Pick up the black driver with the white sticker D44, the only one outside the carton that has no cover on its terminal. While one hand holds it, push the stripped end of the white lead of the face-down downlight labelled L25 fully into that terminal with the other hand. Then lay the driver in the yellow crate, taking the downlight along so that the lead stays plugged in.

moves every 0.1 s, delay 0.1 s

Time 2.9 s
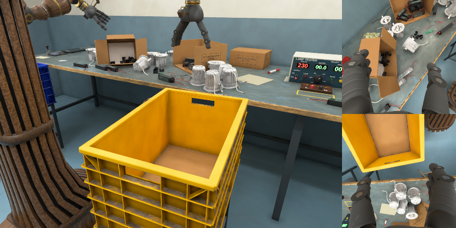C524 R521531500500600500414500551126t500425645i523574647m500574647r477574647e499433426 L391521661569567528512527405126t500576645i523426647m500426647r477426647e310504572

hold
Li500498499r500498499
Li500490495r500490495
Li500486493r500486493
Li500480489r500480489
Li500485491r500485491
Li500487491r500487491
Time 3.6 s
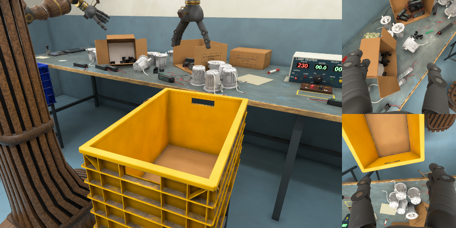C524 R521531500500600500414500551126t500425645i523574647m500574647r477574647e499433426 L391521661569567528512527405126t500576645i523412640m500426647r477412640e310504572

Li500491492r500491492
hold
Lt500499500m500501500
R502501502501499499500 L501499499502502501500
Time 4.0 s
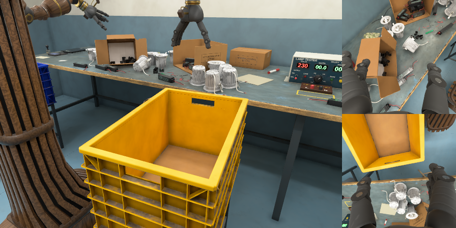C524 R521531500500600500414500551126t500425645i523574647m500574647r477574647e499433426 L391521661569567528512527405126t500576645i523399630m500426647r477399630e310504572

R506502505504497498500t500501500i500499500m500499500r500499500 L503499499505506503500
R510504511506495496500t500502501 L506499498509511505500t500497501m500504501
R514507517508493494500t500506502i500497501m500497501r500497501 L509499497512515507500t500491503i500501502m500515504r500501502
R515510522509492493500t500502501i500499500m500499500r500499500 L511499496514517508500t500495500i500499500m500505500r500499500
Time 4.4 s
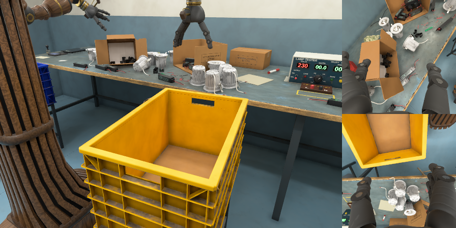C524 R524532504504600507411500546126t500426645i523573647m500573647r477573647e495446423 L393521660569568526498537407126t500574645i523398629m500429647r477398629e313505573

R516511527509491491500t500499499 L512498496516521510500
R516512532509490490500t500501500i500499500m500499500r500499500 L513499495517523511500t500498500i500502501m500502500r500502501
R515512537507490489500t500498499i500500499m500500499r500500499 L514498495519526511500t500502499i500501500m500497499r500501500
R514512542505490489500t500503501i500498500m500498500r500498500 L515498494520529511500t500497499m500502499
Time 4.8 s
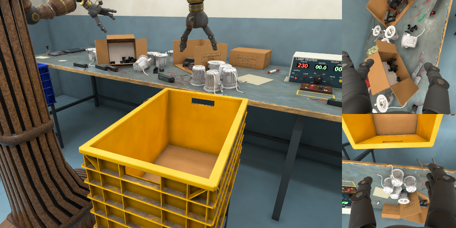C524 R532537516515597521406507533126t500428646i523571647m500571647r477571647e486473429 L399520658566572521463556426116t500569646i523398630m500435648r477398630e321504574

R514511545503491488500t500502499i500498500m500498500r500498500 L516497494521530511500t500496499
R514511547500491487500t500507502i500496501m500496501r500496501 L516497493521531511500t500495499m500503499
R512510548495491488500t500516503i500492502m500492502r500492502 L516497492521532511500t500496500i500499500m500504500r500499500
R510509548491490489500t500501500i500499500m500499500r500499500 L516497492521533511500t500496500m500504500
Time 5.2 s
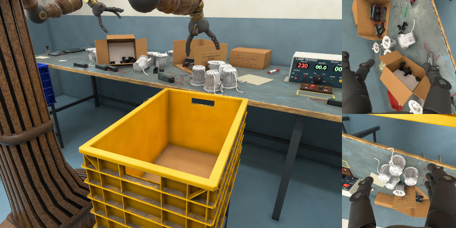C524 R538542536527593526405523519119t500431646i523568647m500568647r477568647e476495453 L406519655562577515428564473110t500565645i523398629m500437647r477398629e330502575

R506508548488490490500t500507501i500496501m500496501r500496501 L516496492520534510500t500492500m500505500
R501506547484489490500t500495497i500500499m500500499r500500499 L515496492519534509500t500497500m500505500
R497503544481487491500t500501500i500499500m500499500r500499500 L515496491519535509500t500491500m500505500
R493502541479486492500t500512501i500494501m500494501r500494501 L514496490519535509500m500505500
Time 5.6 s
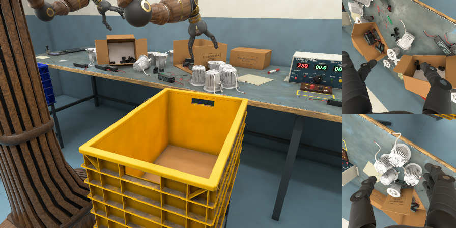C524 R541546557537592512407538496110t500436647i523564648m500564648r477564648e467501485 L413518651557582508421552533099t500559645i523397629m500443647r477397629e340499576

R490500538477485493500t500499499i500502499m500502499r500502499 L514494490518535508500t500492500m500505500
R487497534476484494500t500507500i500497500m500497500r500497500 L514495490517536507500t500493500m500505500
R485493532476482494500t500495497i500501498m500501498r500501498 L514495490516537506500t500493500m500505500
R484490530476482494500t500503500i500499500m500499500r500499500 L514495488515537506500t500494500m500506500
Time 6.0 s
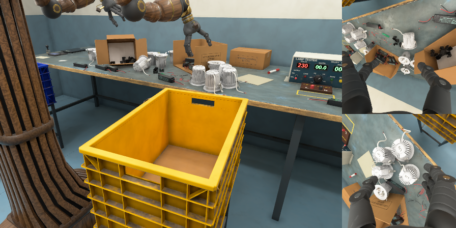C524 R537546572545589490416538460104t500441647i523562648m500562648r477562648e459494511 L419516646550587501450528582085t500551645i523397629m500448647r477397629e349496576

R485488526478483495500t500511500i500494501m500494501r500494501 L514494488515537506500t500494500
R487487522481485495500t500500499i500499500m500499500r500499500 L513493488515537505500t500494500m500506500
R489489517486489496500t500503500i500498500m500498500r500498500 L512493488513534504500t500493500m500505500
R492492511491493498500t500492499i500501499m500501499r500501499 L510494490510530504500m500505500
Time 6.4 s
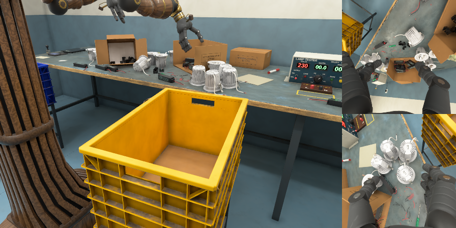C524 R531540584556579476433526431097t500445646i523559648m500559648r477559648e454486525 L425514641542591495502504600073t500545645i523397629m500455647r477397629e358491576

R496495506495496499500t500499500 L507495492508523503500m500505500
R498498502498498499500t500495499i500501499m500501499r500501499 L506496494505516501500m500505500
L503498496503509501500t500495499i500501501m500509499r500501501
Lt500486498i500504503m500520497r500504503
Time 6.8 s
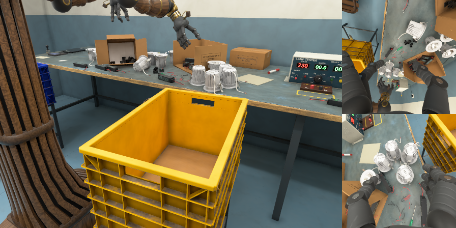C524 R529539586558577473437522426101t500441646i523560647m500560647r477560647e453485527 L427512638537593492532495595064t500541645i523397629m500459647r477397629e361489576

Rt500498499 L500499499500501500500t500495499i500501500m500506499r500501500
Lt500503500i500499499m500495501r500499499
hold
L499500500
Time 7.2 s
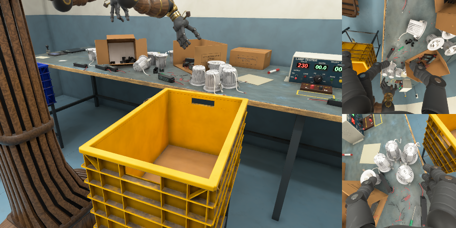C524 R529539586558577473437522426104t500438645i523560647m500560647r477560647e453485527 L428512637536593492535494593052t500536645i523398630m500467646r477398630e362489576

hold
L500500500t500501500
R500504500e501503501 L500504500e500505500
R500511500e501511501 L500511500e500513500
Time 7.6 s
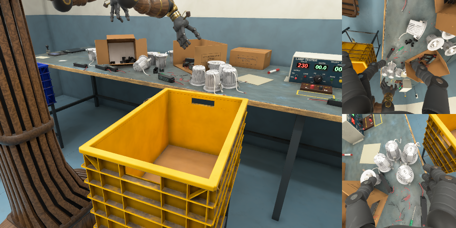C524 R529539586558577473437522426105t500438645i523560647m500560647r477560647e453485527 L428512638536593492535494594059t500539645i523397629m500462647r477397629e362489576

R500519500e500518500 L500519500e500519499
R500524500e500519501 L500524500e499522499
R500524500e501519501 L500525500e499522499
R500521500e500519501 L500521500e500521499
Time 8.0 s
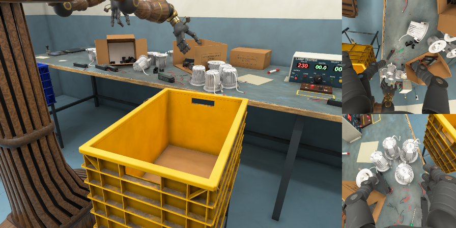C524 R529548586558577473437522426105t500438645i523560647m500560647r477560647e453494528 L428522638536593492535495594059t500539645i523397629m500462647r477397629e361499575

R500519499e500520500 L500518499e500520500
R499518499e500520500 L500518499e500520500
R499515500e500520500 L500516500e500519501
R500509500e500517500 L500509500e501515501
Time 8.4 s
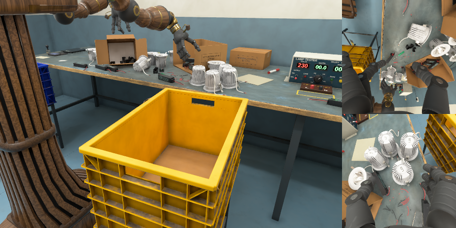C524 R529557586558577473437522426105t500438645i523560647m500560647r477560647e453503527 L428530637536593492535494594059t500539645i523397629m500462647r477397629e362507575

hold
hold
L499499499
hold
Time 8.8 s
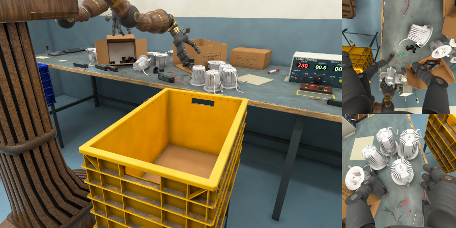C524 R529558586558577473437522426105t500438645i523560647m500560647r477560647e453505527 L428532638537593492535494594059t500539645i523397629m500462647r477397629e362509576

hold
R502504499500499501500t500501500i500499500m500499500r500499500
R504509498500498501500t500503500i500497500m500497500r500497500
R508517495500497502500t500506501
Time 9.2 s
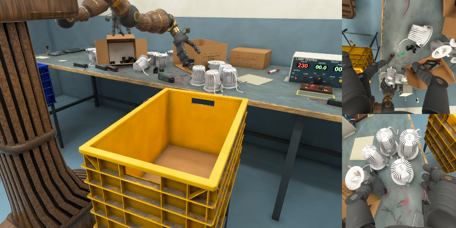C524 R530560585558577474438522425104t500439645i523560647m500560647r477560647e453505527 L428532638536593492535494594059t500539645i523397629m500462647r477397629e362509576

R511523494500495503500t500503500i500497500m500497500r500497500
R512526494501494503500t500503500
R511526494501495502500t500510501i500494501m500494501r500494501
R510525495500496502500t500502500i500496500m500496500r500496500
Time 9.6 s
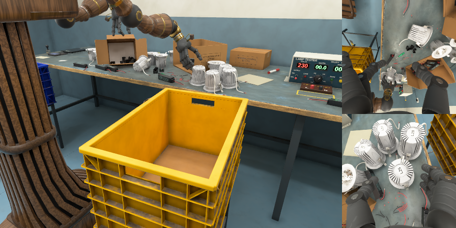C524 R535570583557579478442520421097t500443645i523557647m500557647r477557647e457505525 L428532638536593492535494594059t500539645i523397629m500462647r477397629e362509576

R509522498500496502500t500502500i500496500m500496500r500496500
R507517498i500501500m500501500r500501500
R504511498501498501500t500504500i500497500m500497500r500497500
R501505499t500500499
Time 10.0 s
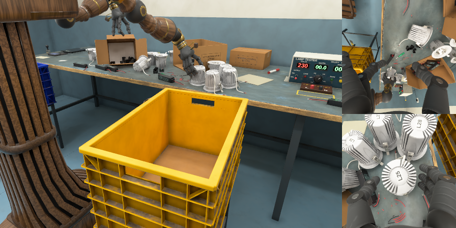C524 R538579582556580481445518418090t500446645i523553647m500553647r477553647e461499527 L428532638536593492535494594059t500539645i523397629m500462647r477397629e362509576

Rt500503500i500496500m500496500r500496500
Rt500503500i500495500m500495500r500495500
Rt500503500r500495500
Rt500503500i500495500m500495500r500495500
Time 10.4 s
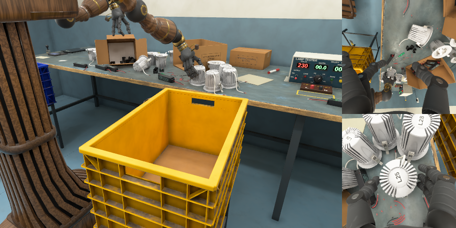C524 R539580582556581482446519418082t500449645i523549647m500549647r477549647e461499527 L428532637536593492535494594059t500539645i523397629m500462647r477397629e362509576

Rt500503500i500495500m500495500r500495500
Rt500503500i500495500m500495500r500495500
Rt500503500i500495500m500495500r500495500
Rt500499500i500495500m500501500r500495500
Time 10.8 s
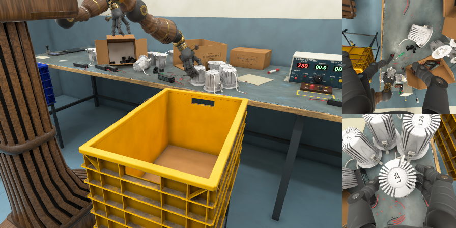C524 R538580582556581482446519418076t500451645i523543647m500545647r477543647e461500527 L428532638536593492535494594059t500539645i523397629m500462647r477397629e362509576

Ri500495500m500501500r500495500
Ri500495500r500501500
Ri500495500r500501500
Ri500495500
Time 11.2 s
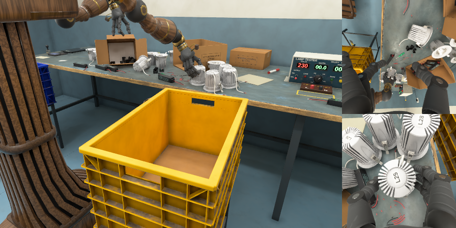C524 R538580582556581482446518418078t500450645i523538647m500545647r477542647e461500527 L428532638536593492535494594059t500539645i523397629m500462647r477397629e362509576

Rt500503500i500499500
Rt500514499i500495499m500494499r500494499
Rt500524497i500490498m500489499r500489499
Rt500530495i500485497m500486499r500485498
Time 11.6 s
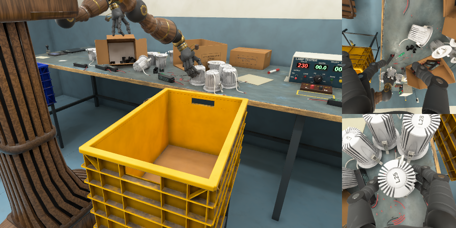C524 R539580582556581482446519418075t500452645i523537647m500544646r477541647e461499527 L428532638536593492535494594059t500539645i523397629m500462647r477397629e362509576

Rt500528496
Rt500529495i500483497m500484499r500484498
hold
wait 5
R499493500500501499500
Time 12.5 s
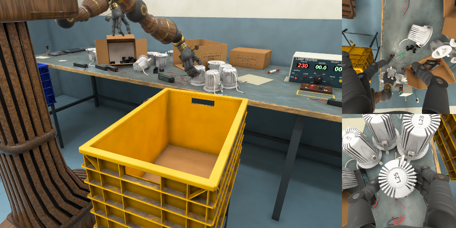C524 R539580582556581482446519418072t500453645i523536647m500543646r477541646e461499527 L428532638536593492535494594059t500539645i523397629m500462647r477397629e362509576

R499486500500502499500
R500475500500504498500
R500464500500506497500 L499499499
R500458500500507497500 L500499499
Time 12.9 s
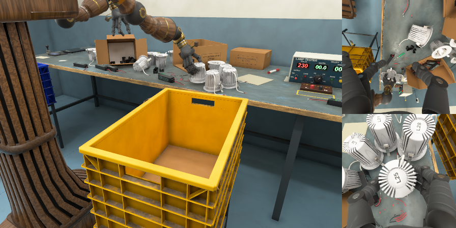C524 R538572582556580479443520420072t500453645i523536647m500543647r477541646e459504525 L428532638536593492535494594059t500539645i523397629m500462647r477397629e362509576

R500456500500508497500
R500458500501508497500
R500462500501507497500
R499472500500505497500 L499500500
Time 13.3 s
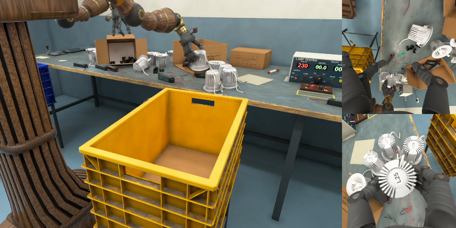C524 R538554582557578474435523428072t500453645i523536647m500543647r477541646e459503525 L428532638536593492535495593059t500539645i523397629m500462647r477397629e362509576

R499482501
hold
R500497500
R500498499500501500500
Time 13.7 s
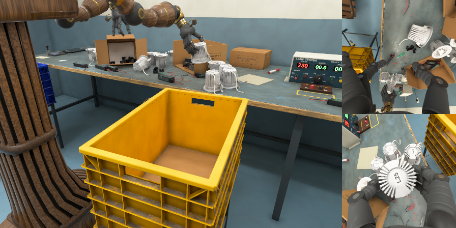C524 R538548582558577472433524430072t500453645i523536647m500543647r477541646e458503526 L428532638536593492535494594059t500539645i523397629m500462647r477397629e362509576

hold
hold
hold
R496496505503503499500 Lm500501500
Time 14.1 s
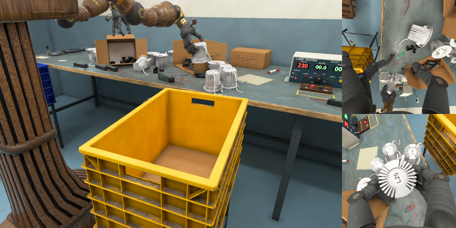C524 R538548582557577471433524430072t500453645i523536647m500543647r477541646e459502526 L428532638536593492535494594059t500539645i523397629m500462647r477397629e362509576

R492493510507506500500 Lt500494500i500501501m500509499r500501501
R487489516511511500500 Lt500497500i500501500m500503500r500501500
R482486521515515500500 Lt500493500i500502501m500509499r500502501
R478482526519520500500 Lt500483497i500505504m500523494r500505504
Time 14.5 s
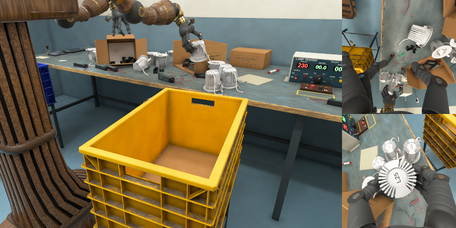C524 R534544588554580474424533443072t500453645i523536647m500543647r477541646e457499530 L428532638536593492535494594052t500536645i523399630m500467646r477399630e362509576

R474480529521523501500 Lt500495500i500498499m500505500r500498499
R472478531521524502500 Lt500497500m500502501
R471479530521526503500 Lt500495499i500504503m500504500r500504503
R469479529520526504500 Lt500499501i500500499m500498501r500500499
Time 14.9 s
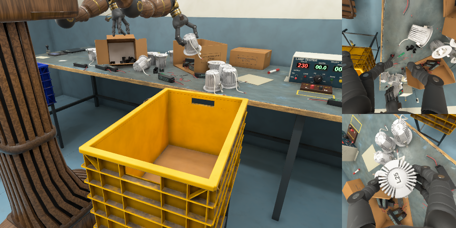C524 R523536601545588483411543486072t500453645i523536647m500543647r477541646e455492537 L428532638536593492535494594035t500529644i523398629m500476646r477398629e362509576

R469479527519526505500 Lt500496500i500500499m500505499r500500499
R468479525517527506500 Lt500499501i500496497m500497502r500496497
R468480524515527507500 Lt500496499i500499499m500506499r500499499
R467482523514527508500 Lt500487496i500503502m500520493r500503502
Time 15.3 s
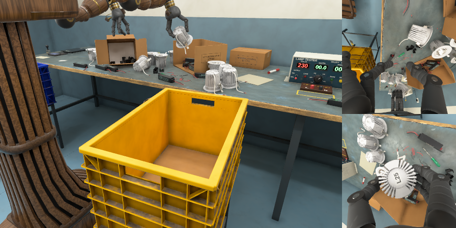C524 R509528613533594492412533534072t500453645i523536647m500543647r477541646e452485542 L428532638536593492535494594029t500525644i523398629m500479646r477398629e362509576

R467484520513527509500 Lt500496501i500499500m500502501r500499500
R465486518511527510500 Lt500501501i500498499m500498502r500498499
R465487517509527510500 Lt500502502i500498499m500490504r500498499
R466489515507527511500 Li500499500r500499500
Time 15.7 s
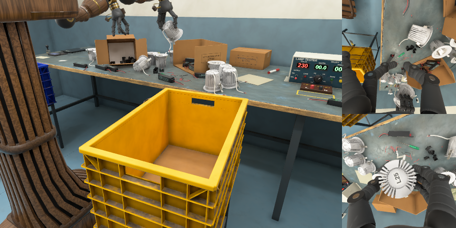C524 R493522623518598499432513572072t500453645i523536647m500543647r477541646e449479546 L428532638536593492535494594018t500521644i523397629m500484646r477397629e362509576

R465491513506527512500
R465492511504528512500 Lm500499500
R464493510502528513500
R464494509500527513500
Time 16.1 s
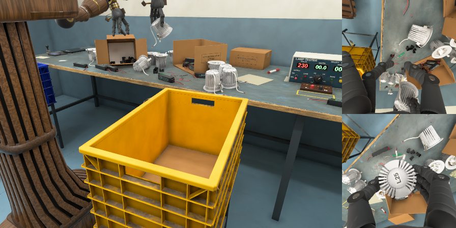C524 R477518629500600503468497595072t500453645i523536647m500543647r477541646e446475549 L428532638536593492535494594022t500521645i523398630m500481647r477398630e362509576

R465494507498527513500
R465493506497527514500
R465493505495526514500
R469493504494523512500
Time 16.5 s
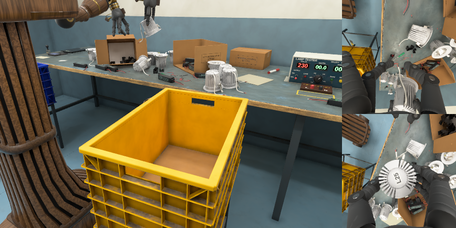C524 R461516633481598503510498600072t500453645i523536647m500543647r477541646e444471551 L428532638536593492535494594022t500521645i523399630m500481646r477399630e362509576

R474494502494519510500
R481496501495514507500
R488496500497509505500
R494497500499505503500
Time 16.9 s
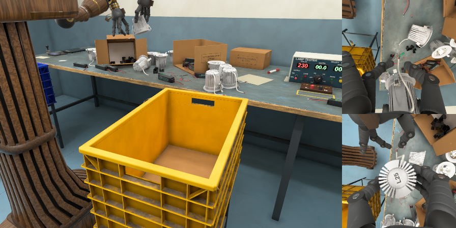C524 R450514634469595502535510593072t500453645i523536647m500543647r477541646e443470551 L428532638536593492535494594022t500521645i523399630m500481646r477399630e362509576

hold
hold
hold
hold
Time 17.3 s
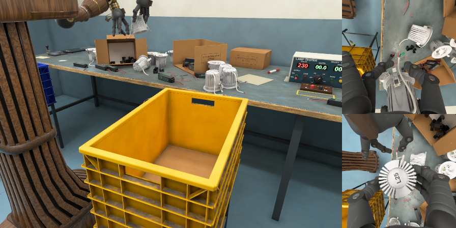C524 R449514634467594502537511592072t500453645i523536647m500543647r477541646e443470551 L428532638536593492535494594022t500521645i523399630m500481646r477399630e362509576

L499498499
hold
R500498499
hold
hold
